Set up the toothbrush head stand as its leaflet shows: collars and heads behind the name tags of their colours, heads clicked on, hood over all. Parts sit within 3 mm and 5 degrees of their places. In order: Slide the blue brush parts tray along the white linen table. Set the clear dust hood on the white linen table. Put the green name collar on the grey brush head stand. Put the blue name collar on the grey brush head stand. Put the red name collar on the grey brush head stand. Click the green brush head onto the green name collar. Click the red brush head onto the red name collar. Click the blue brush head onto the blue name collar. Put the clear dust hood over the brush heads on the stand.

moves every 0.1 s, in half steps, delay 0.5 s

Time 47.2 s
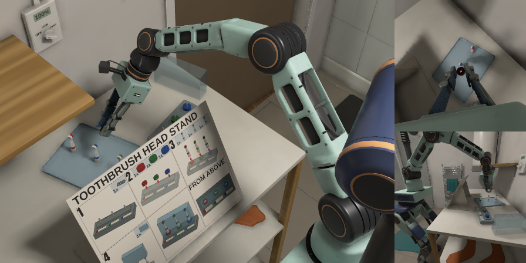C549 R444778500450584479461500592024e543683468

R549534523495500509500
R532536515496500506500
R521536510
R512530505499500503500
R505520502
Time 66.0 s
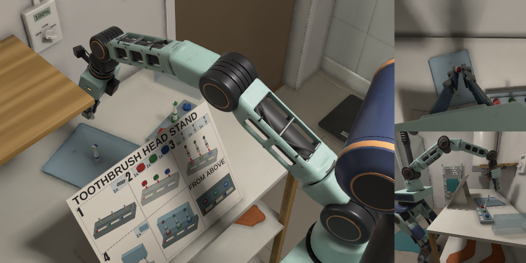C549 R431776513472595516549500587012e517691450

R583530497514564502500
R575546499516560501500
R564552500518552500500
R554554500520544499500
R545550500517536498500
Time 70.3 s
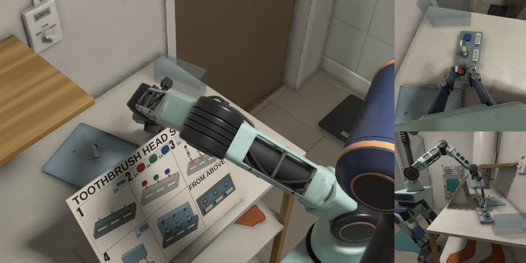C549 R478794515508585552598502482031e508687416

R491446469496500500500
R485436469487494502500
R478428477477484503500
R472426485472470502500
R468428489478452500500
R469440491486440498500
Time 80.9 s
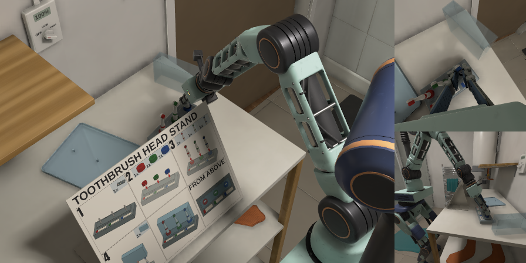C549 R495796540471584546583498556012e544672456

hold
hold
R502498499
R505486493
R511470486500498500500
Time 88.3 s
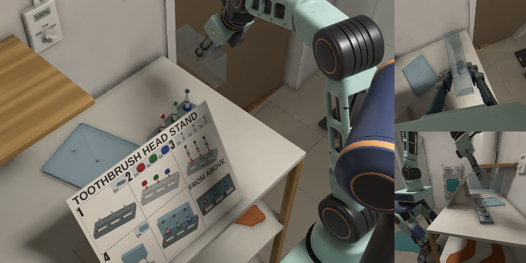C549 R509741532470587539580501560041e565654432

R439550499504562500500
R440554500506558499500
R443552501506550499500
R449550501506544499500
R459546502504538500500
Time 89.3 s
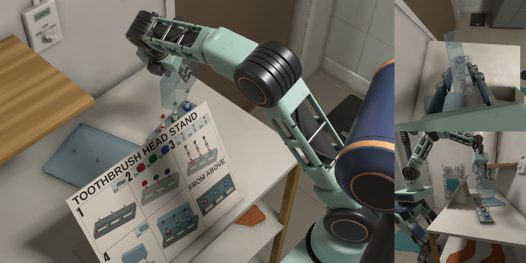C549 R487753522522586546590499457041e532666429

R500502500
hold
hold
R500500500
hold
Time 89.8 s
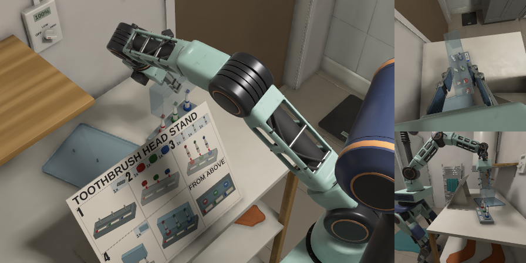C549 R482761522529585543583500445041e521676433

hold
R500508500
R498516501502502499500
R496526502
R498536501
R500550500
R500554500
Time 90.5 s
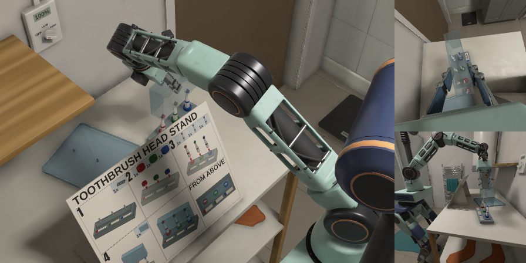C549 R483762522529585543583500445041e521676433

R499554498
R502550499
R500538500
R500526500
R499512498
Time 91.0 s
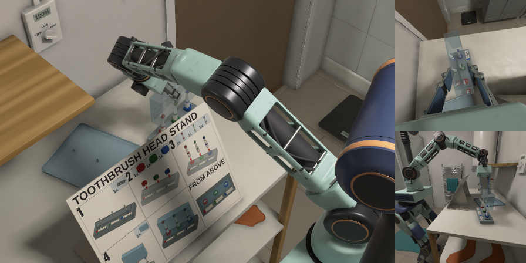C549 R482772523530585544583500444041e518680433

hold
hold
hold
hold
R502502499
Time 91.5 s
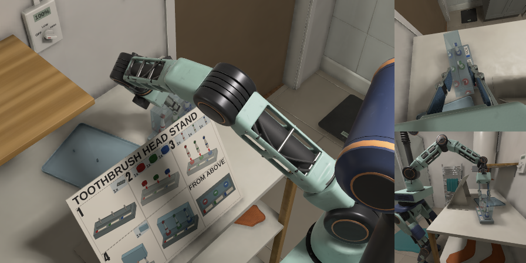C549 R482782523529585544583500444041e515684434

R500506500503502501500
R500506500
R500504500
R500504500
R500506500
R500510500
R500510500
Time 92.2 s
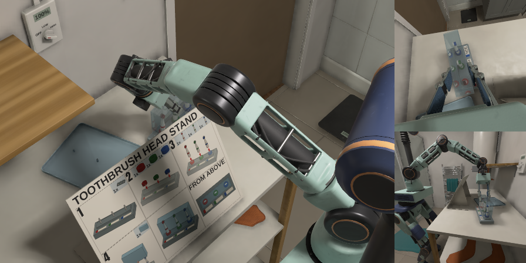C549 R482783522529585544582501443041e514685434

R500506500
R500502500
hold
hold
R500502500500500500517
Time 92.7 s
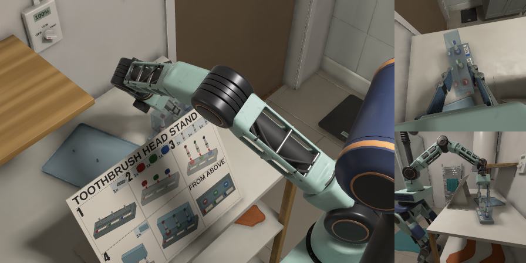C549 R482786522529585544582501443041e513686434

hold
hold
hold
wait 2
R498492496
R496478491
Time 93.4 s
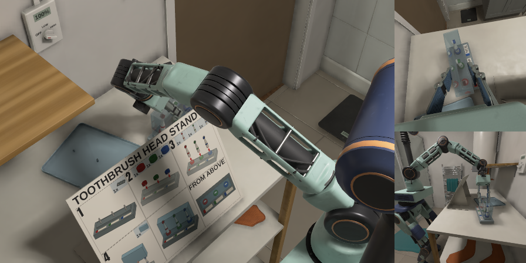C549 R482786522529585544582501443049e513686434

R491460487
R488448484
R486436480
R486422480
R487420482
R488424484
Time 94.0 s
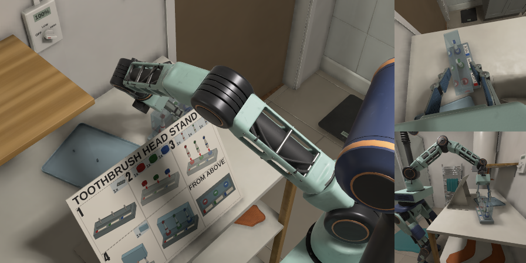C549 R482784522529585544582501443059e514685433

R491440487
R496458491
R496478495
R497492499
hold
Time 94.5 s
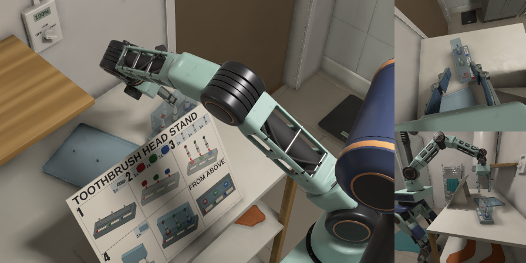C549 R478765517529585545582502443059e518678429

hold
hold
hold
hold
hold
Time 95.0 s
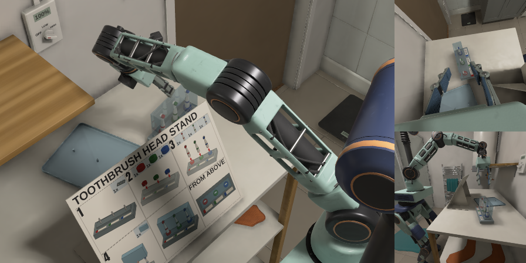C549 R477755514529585544582501443058e520676428

hold
hold
hold
hold
hold
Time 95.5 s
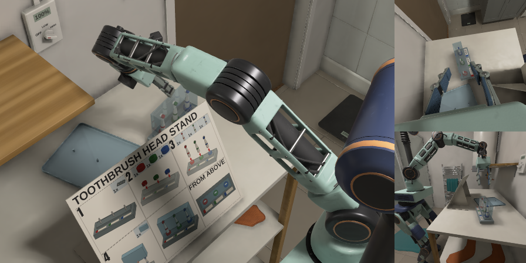C549 R477756514529585544582501443059e520676428

hold
hold
hold
hold
hold
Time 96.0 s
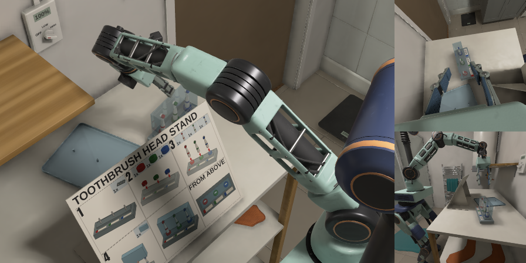C549 R477756514529585544582501443059e520676428

done
